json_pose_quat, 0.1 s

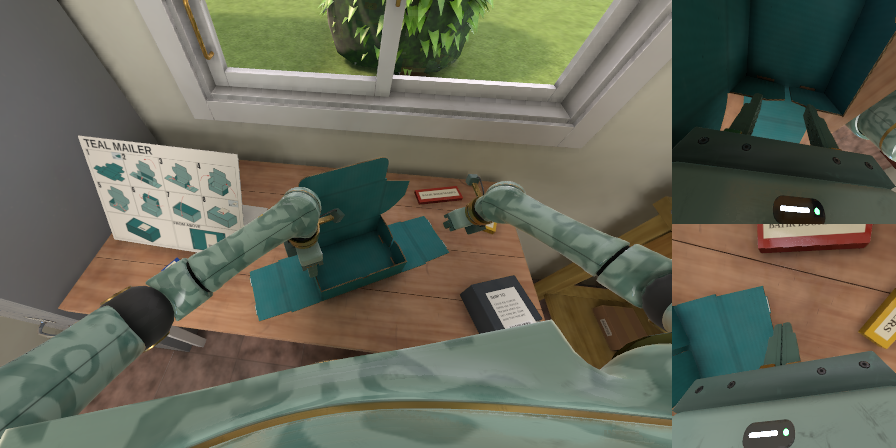R 458 -412 50, 37 7 -93, 17 -99 -1, 0. L 393 6 88, 0 0 -100, -98 -18 0, 59. Base. Head -10 56. Camera 108 -12 671, 55 -10 -83, -17 -98 0
{"right": {"position": [0.458, -0.412, 0.050], "rotation": [0.021, -0.978, -0.081, -0.189], "gripper": 0.000}, "left": {"position": [0.393, 0.006, 0.088], "rotation": [0.001, 0.768, -0.641, -0.001], "gripper": 0.059}, "base": [0.000, 0.000, 0.000], "head": [-0.176, 0.983]}

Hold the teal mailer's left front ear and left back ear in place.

{"right": {"position": [0.456, -0.412, 0.029], "rotation": [0.021, -0.979, -0.081, -0.188], "gripper": 0.005}, "left": {"position": [0.388, 0.006, 0.076], "rotation": [-0.001, 0.768, -0.640, -0.004], "gripper": 0.060}}
